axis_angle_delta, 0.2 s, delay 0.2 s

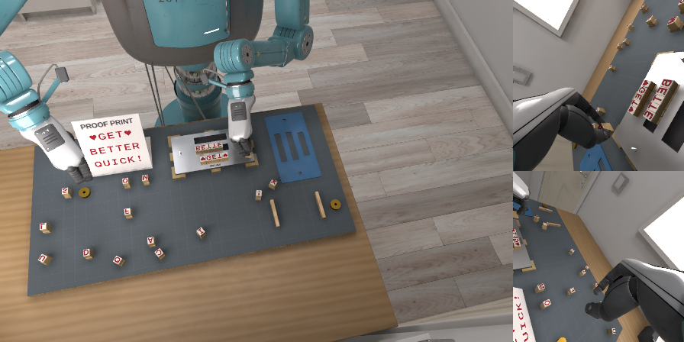R 483 -271 184, 0 0 -100, 91 42 0, 10, tips 15 29 125, 15 64 125, 7 43 74. L 441 81 83, 16 23 -96, -97 23 -11, 3, tips 15 -35 124, 16 -59 125, 7 -45 63. Base. Camera 868 -30 876, -41 14 -90, 22 97 5

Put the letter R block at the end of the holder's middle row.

right position: 0.0 0.0 0.0; thumb: 0.0 0.0 0.0; index: 0.0 0.0 0.0; middle: 0.0 0.0 0.0
left position: -4.4 -4.4 -1.6; rotation: 0.01 -0.13 0.99 13.3; gripper: 0.0; thumb: 0.1 -1.1 -0.4; index: 0.2 1.2 -0.4; middle: 0.0 0.0 0.0
base: 0.0 0.0 0.0
